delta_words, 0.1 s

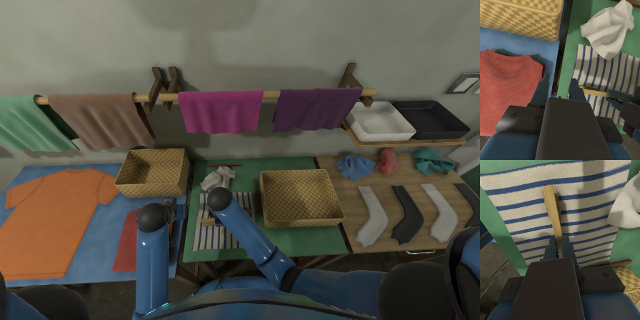R -64 738 279, -1 99 10, -5 -10 99, 13. L -232 668 288, -3 88 47, 100 0 5, 40. Base. Head -3 52. Camera 1565, 0 78 62, 100 0 0

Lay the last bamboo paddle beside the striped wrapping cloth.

R down 3 tipnear 1 close 13 L right 0 B500500500
